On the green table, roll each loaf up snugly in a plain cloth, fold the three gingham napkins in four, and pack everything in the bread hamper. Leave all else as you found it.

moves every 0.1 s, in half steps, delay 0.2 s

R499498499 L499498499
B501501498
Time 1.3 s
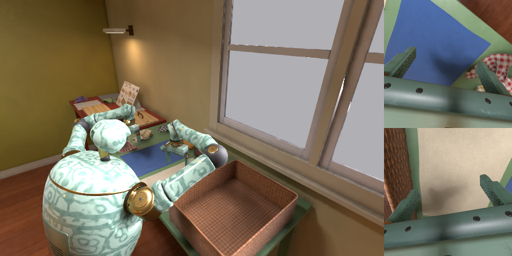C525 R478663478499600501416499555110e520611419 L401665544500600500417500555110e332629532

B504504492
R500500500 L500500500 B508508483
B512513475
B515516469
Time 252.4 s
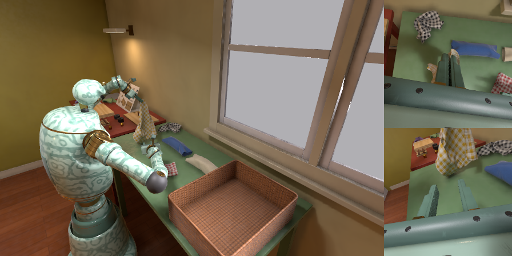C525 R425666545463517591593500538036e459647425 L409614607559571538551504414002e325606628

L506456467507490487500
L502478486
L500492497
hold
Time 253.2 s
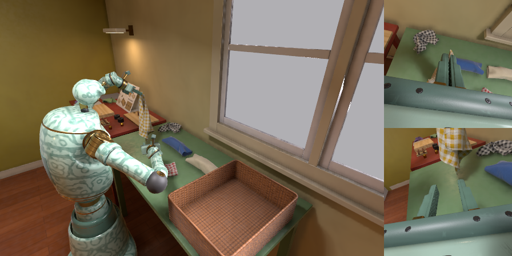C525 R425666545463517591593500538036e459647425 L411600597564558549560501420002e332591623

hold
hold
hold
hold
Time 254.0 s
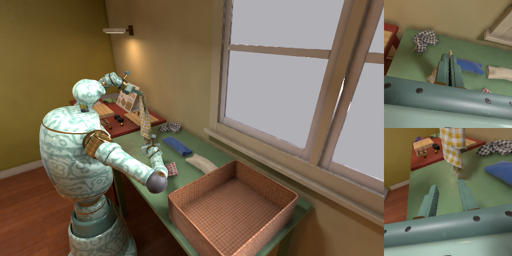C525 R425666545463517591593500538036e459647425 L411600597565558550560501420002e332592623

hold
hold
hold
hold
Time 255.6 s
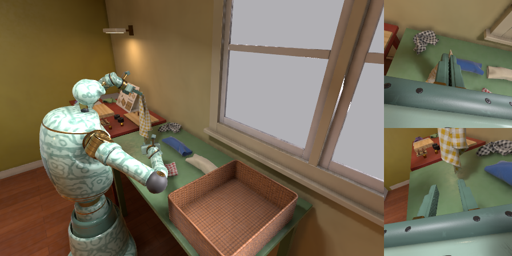C525 R425666545463517591593500538036e459647425 L411600597565558550560501420002e332592623

hold
hold
hold
hold
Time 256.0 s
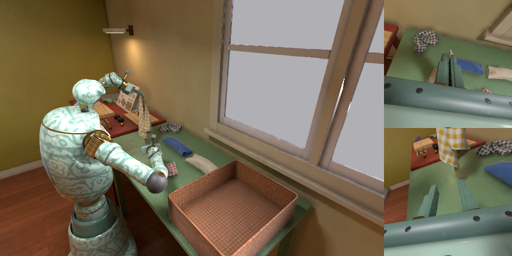C525 R425666545463517591593500538036e459647425 L411600597565558550560501420002e332592623

hold
hold
hold
hold
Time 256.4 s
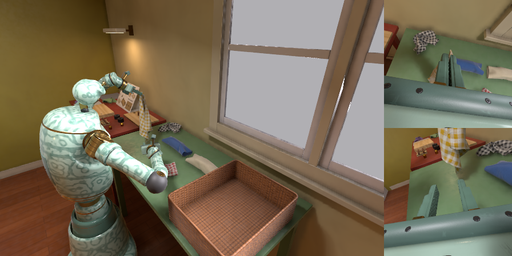C525 R425666545463517591593500538036e459647425 L411600597565558550560501420002e332592623

hold
hold
hold
hold
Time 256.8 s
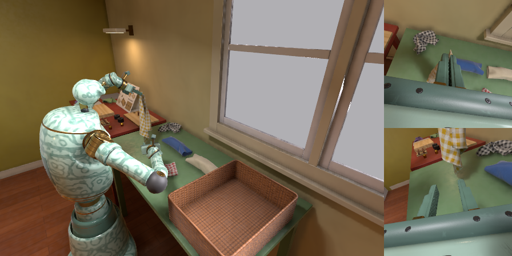C525 R425666545463517591593500538036e459647425 L411600597565558550560501420002e332592623

hold
hold
hold
hold
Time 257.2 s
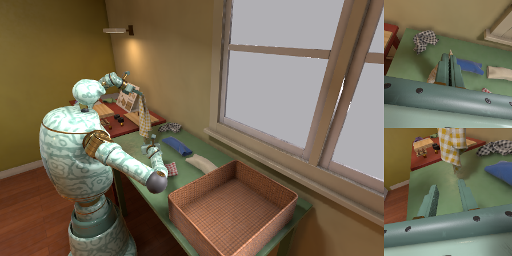C525 R425666545463517591593500538036e459647425 L411600597565558550560501420002e332592623

hold
hold
hold
hold
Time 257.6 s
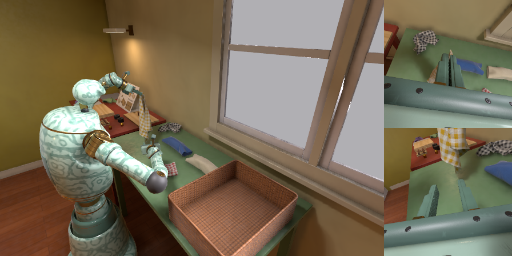C525 R425666545463517591593500538036e459647425 L411600597565558550560501420002e332592623

hold
hold
R497496506500504500500 L503498500500494500500
R495492514503506500500 L506496503500488500500
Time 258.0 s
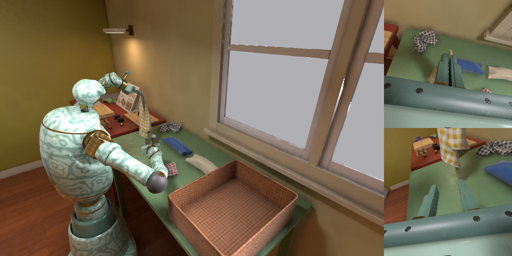C525 R425666545463517591593500538036e459647425 L411600597565558550560501420002e332592623

R488486522506508503500 L509494505500484500500
R494490521504512501500e544404567 L512494505500480500500
R502492521501516499500e532416562 L510494507500480500500
R502492521501516499500e518456546 L510494507501480499500
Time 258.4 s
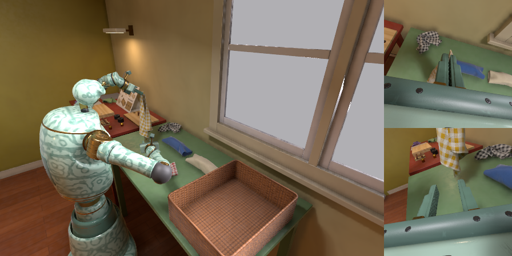C525 R423664549467514593594500533036e464639431 L413599598560558555568501426002e334588622

R498490523503514500500e510482542 L510494504500480497500
R497490524503514500500 L510494504499478499500
R495490526503514500500 L512494505500478500500
R494490524504514498500 L512494505501480499500
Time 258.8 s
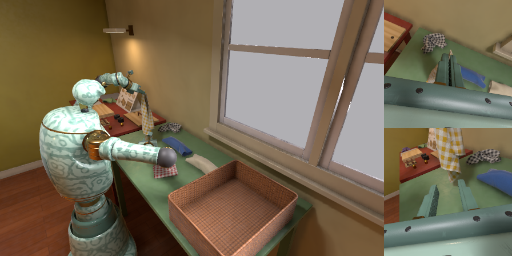C525 R424662554478512597598500522036e469627442 L415598599551558564578500438002e338582617

R494490524504514498500 L512494505501480499500
R494488524503514500500 L512494505500480500500
R494488524504514501500 L512494505500480500500
R494488524504514501500 L512492505500480500500
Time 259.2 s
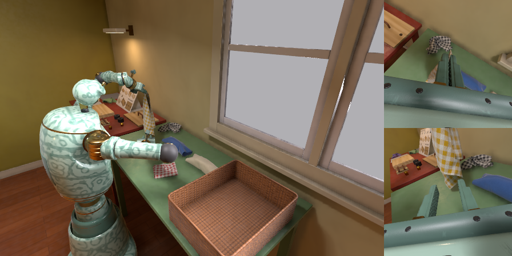C525 R423660560488510599599499512036e470627451 L418597601540557572587500451002e343576612

R494490524503514500500 L509494505500480500500
R494488524503514500500 L509494505501480499500
R494488524506514500500 L512494505501480499500
R495488526506514500500 L512492505501480499500
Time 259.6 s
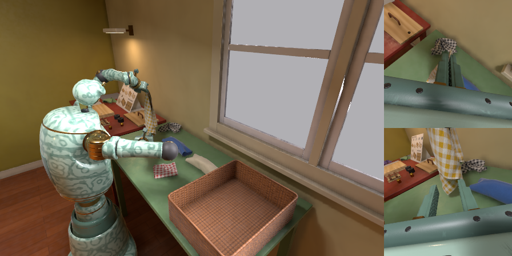C525 R422658565499508600600499501036e469629460 L420596602529557577594500465002e347570605

R495490526503514500500e491514543 L512494505500480500500
R494490521503514500500e490512540 L510494507500480500500
R495490517503510500500 L507496504500484500500
R498494511503506500500 L504496501501490499500
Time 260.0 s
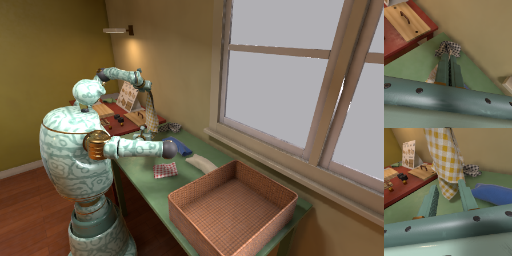C525 R421656571509505599600499491036e468633469 L423595604517557580598500480002e352566599

R497496506501504501500 L503496500501494499500
hold
hold
hold
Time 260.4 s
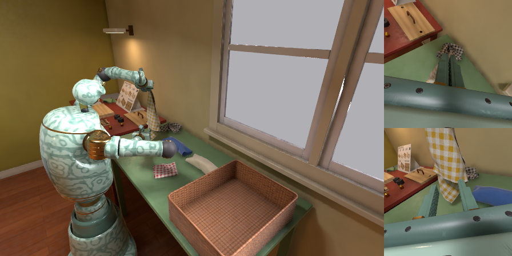C525 R420655573514504599599500486036e466635474 L425595604511557582599500487002e355565595

hold
L499500499
hold
hold
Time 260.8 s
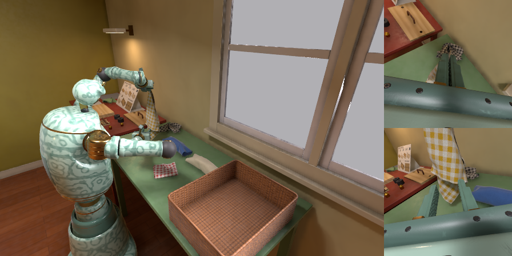C525 R420655573514504599599500486036e466635474 L424595604511557582599500487002e355565594

hold
hold
hold
hold
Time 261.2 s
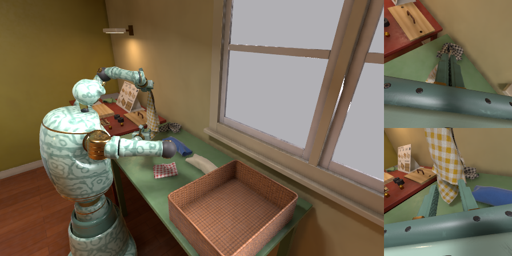C525 R420655573514504599599500486036e466635474 L424595604511557582599500487002e355565594

hold
hold
hold
hold
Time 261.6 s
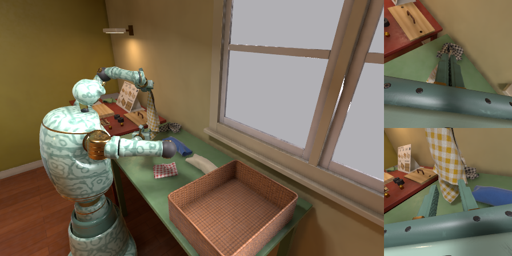C525 R420655573514504599599500486036e466635474 L424595604511557582599500487002e355565594

hold
hold
hold
hold
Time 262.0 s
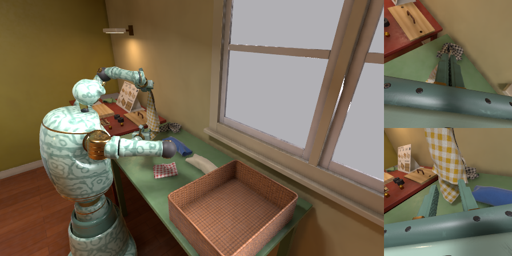C525 R420655573514504599599500486036e466635474 L424595604511557582599500487002e355565594

hold
hold
hold
hold
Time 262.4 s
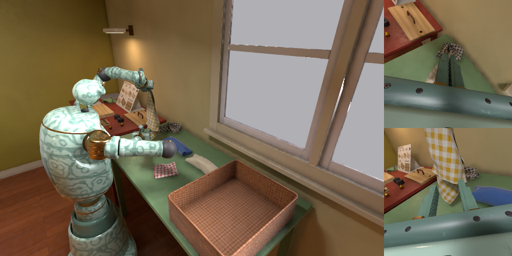C525 R420655573514504599599500486036e466635474 L424595604511557582599500487002e355565594

hold
hold
hold
hold
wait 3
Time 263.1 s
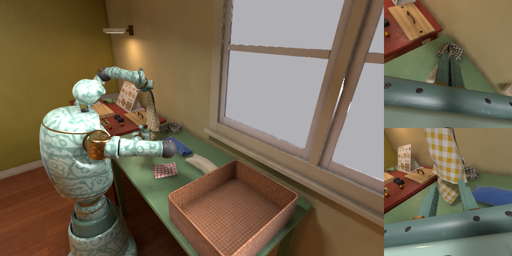C525 R420655573514504599599500486036e466635474 L424595604511557582599500487002e355565594

hold
hold
hold
hold
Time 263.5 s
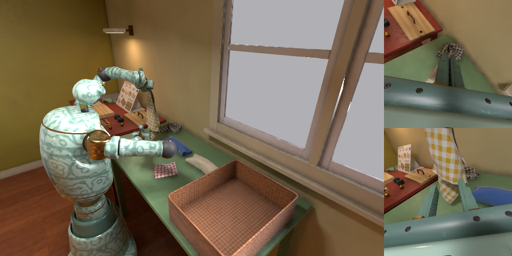C525 R420655573514504599599500486036e466635474 L424595604511557582599500487002e355565594

L499500499496496496500
L499502499491490492500
L499502499488486486500
L499502499485484484500
L499504499484482482500
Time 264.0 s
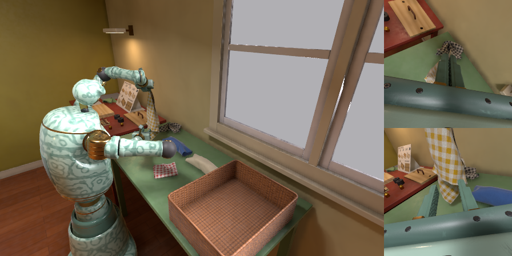C525 R420655573514504599599500486036e466635474 L424595604510560580600495491002e355565594

L499504499484482482500
L499504499485482484500
L499504499484482482500
L499502499484482482500
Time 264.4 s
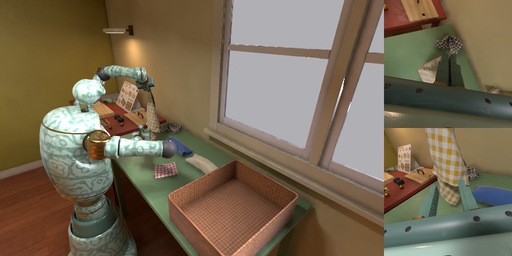C525 R420655573514504599599500486036e466635474 L424596604508568573598482506002e354564594

L497502497484482482500
L499502499486482482500
L499504499486482482500
L499504499484482482500
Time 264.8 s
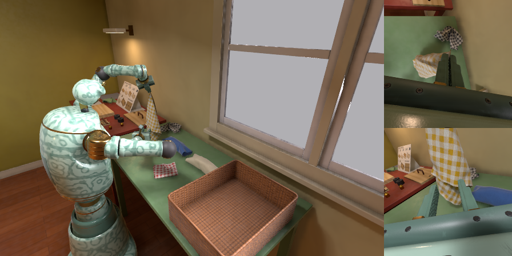C525 R420655573514504599599500486036e466635474 L424597604508575566593471522002e353563594

L499504499484482482500
L499504499485482484500
L500504497485482484500
L500504497484482482500
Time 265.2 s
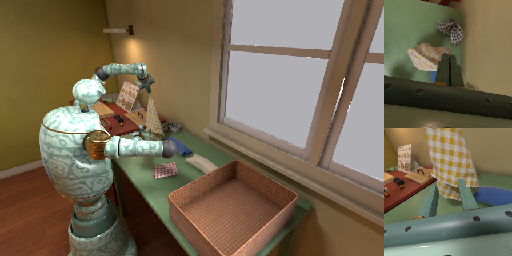C525 R420655573514504599599500486036e466635474 L424598603510581558585463538002e351563595

L499504499484482482500
L497502497484482482500
L497502497485482484500
L499504499485482484500
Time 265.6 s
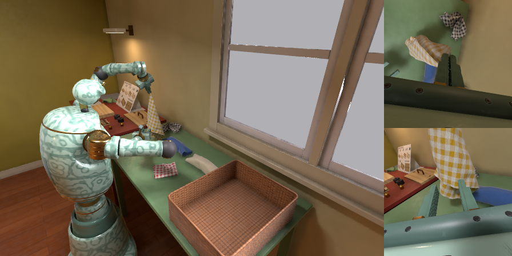C525 R420655573514504599599500486036e466635474 L424599603513586549573458554002e349563597

L499504499485484484500
L499504499484484482500
L499502499484482482500
L499502499484482482500
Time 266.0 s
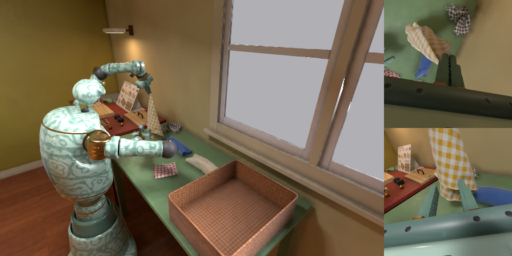C525 R420655573514504599599500486036e466635474 L424600603518589541560457567002e346564599

L500504497485482484500
L500504497485482484500
L499504499484482482500
L499504499484482482500
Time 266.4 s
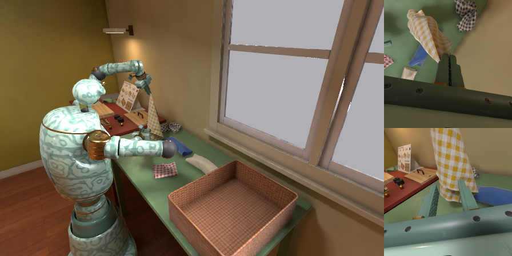C525 R420655573514504599599500486036e466635474 L424601603525591533545459580002e342565602

L499502499485482484500
L499502499488486486500
L499502499493490490500
hold
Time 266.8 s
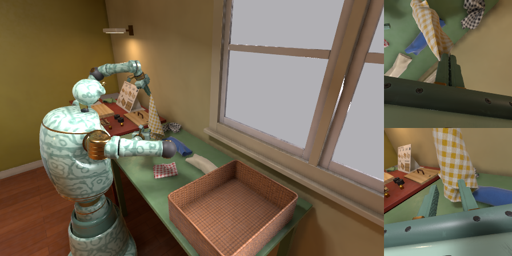C525 R420655573514504599599500486036e466635474 L424602603532591527529464589002e338566605

hold
hold
hold
hold
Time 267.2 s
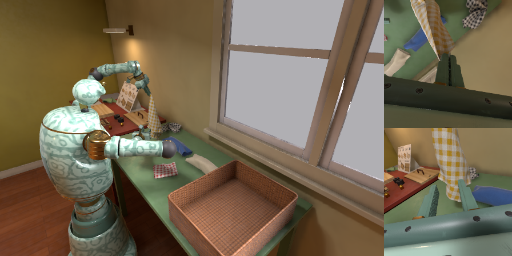C525 R420655573514504599599500486036e466635474 L424602602534591525525465590002e336567606

hold
hold
hold
hold
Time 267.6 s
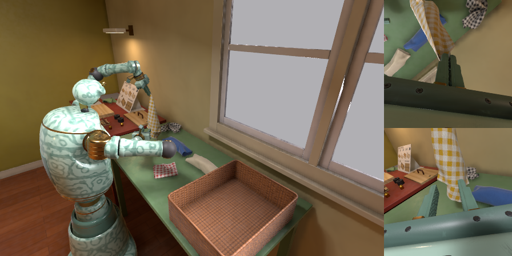C525 R420655573514504599599500486036e466635474 L424602602534591525525465590002e336567606

hold
hold
hold
hold
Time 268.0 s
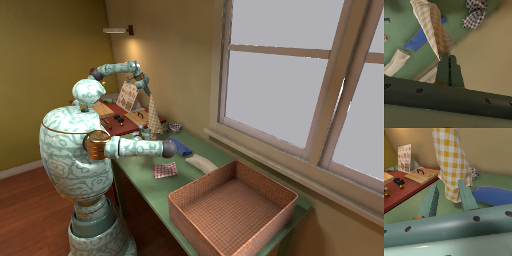C525 R420655573514504599599500486036e466635474 L424602602534591526525465590002e336567606

hold
hold
hold
hold
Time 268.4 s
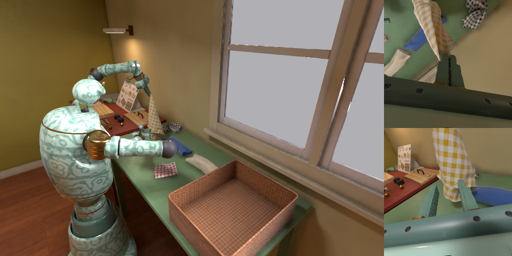C525 R420655573514504599599500486036e466635474 L424602602534591526525465590002e336567606

hold
hold
hold
hold
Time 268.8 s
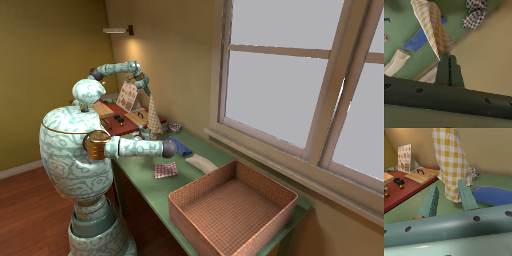C525 R420655573514504599599500486036e466635474 L424602602534591526525465590002e336567606

hold
hold
hold
hold
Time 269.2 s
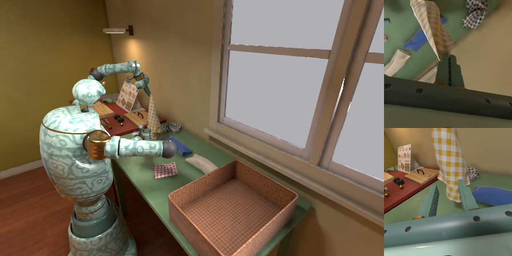C525 R420655573514504599599500486036e466635474 L424602602534591526525465590002e336567606

hold
hold
hold
hold
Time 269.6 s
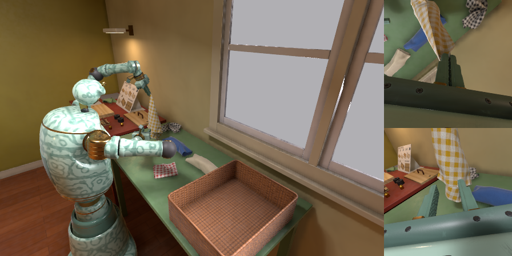C525 R420655573514504599599500486036e466635474 L424602602534591526525465590002e336567606

hold
hold
hold
hold
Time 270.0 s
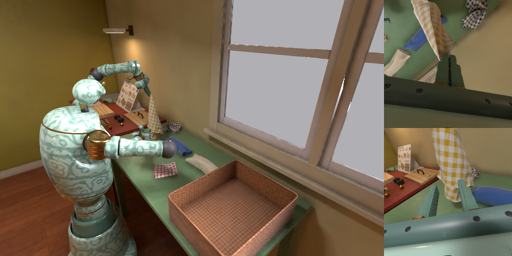C525 R420655573514504599599500486036e466635474 L424602602534591526525465590002e336567606

hold
L499498499497492497500
L499498499493484496500
L499498499488476495500
L499498499487472493500
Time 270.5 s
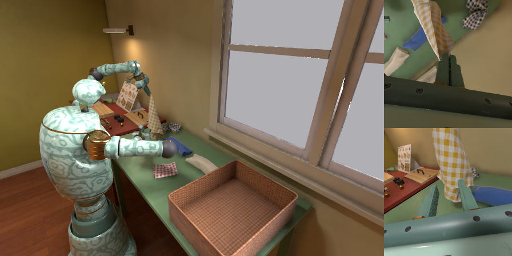C525 R420655573514504599599500486036e466635474 L424602602534591525521467592002e336567606

L497498497487470493500e501502501
L497496497487470493500
L499498499486470492500e502504504
L499498499486470492500e505508507
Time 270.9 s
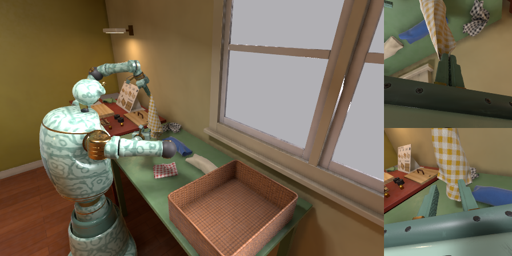C525 R420655573514504599599500486036e466635474 L424602602533591524500475597002e336566606

L497498500486470495500
L499498499486470495500e501502501
L498498496487470493500
L497498497487470493500e497502503
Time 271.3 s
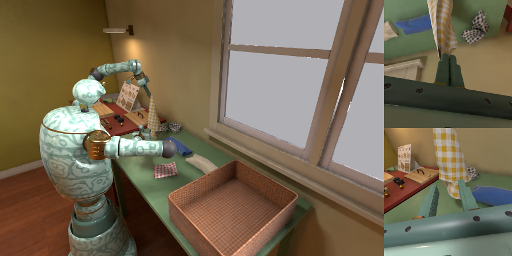C525 R420655573514504599599500486036e466635474 L424602602532592521477486596002e337567606

L499498499487470493500
L499498499486470492500e497504503
L499498499486472492500
L499498499487472493500e499504504
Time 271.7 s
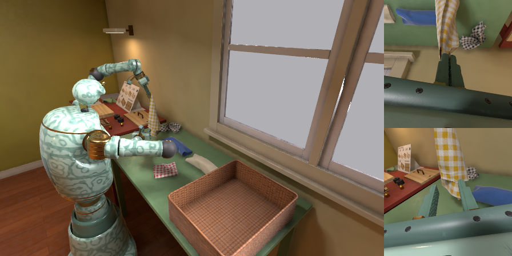C525 R420655573514504599599500486036e466635474 L423602602532593519455497589002e337567606

L499496499486470495500e502504504
L497498497486470495500
L499500499486472498500
L499498499483472501500e507504501
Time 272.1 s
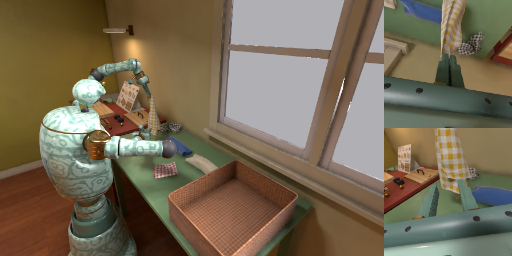C525 R420655573514504599599500486036e466635474 L423601602532593516436509577002e336568607

L499498499483472501500
L499500499483472501500e506506503
L497498497483470501500e507508504
L497498497482470499500
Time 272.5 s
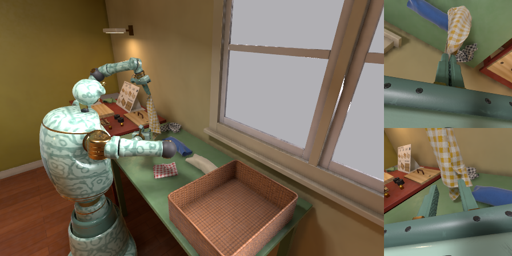C525 R420655573514504599599500486036e466635474 L423601602529595511422517560002e337568607

L499498499482472499500e504506504
L497498500483472501500e507510507
L499500499483472501500
L499498499483472501500
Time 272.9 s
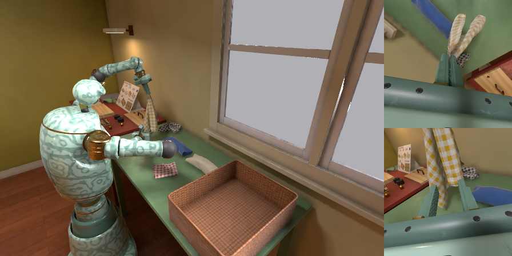C525 R420655573514504599599500486036e466635474 L423601601528596504411524538002e338569608

L497498497483472501500e502504504
L497498497482472499500
L499500499482472499500e503512511
L499500501482472502500
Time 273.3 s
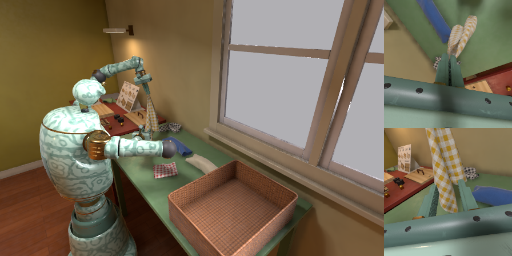C525 R420655573514504599599500486036e466635474 L423601601527596497405527515002e339570609

L497498500482472502500
L497498497483472501500e495506506
L499498499484472499500e499516513
L499500499483472501500e501518514
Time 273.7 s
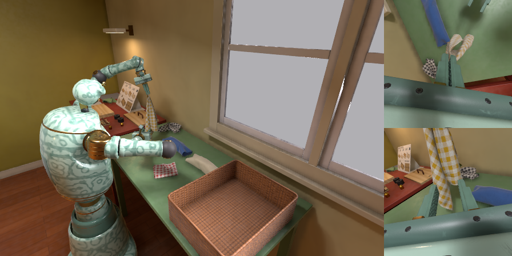C525 R420655573514504599599500486036e466635474 L422601601527596490404526491002e339572610

L499500499482470502500e499516513
L499498499483472501500
L499498499487478499500e495510509
L499498499490486499500
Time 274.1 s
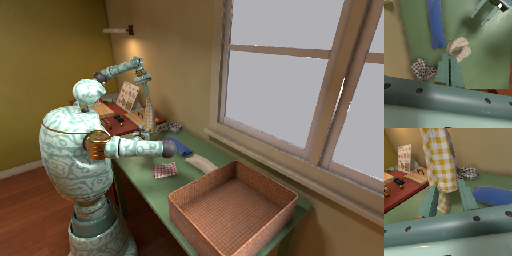C525 R420655573514504599599500486036e466635474 L422601601529594483408522467002e339575613

L499500499494494500500
hold
hold
hold
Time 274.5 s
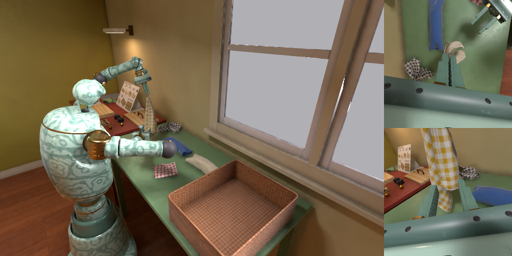C525 R420655573514504599599500486036e466635474 L422601601531593480412520458002e338577614

hold
hold
hold
L499498499500498500500
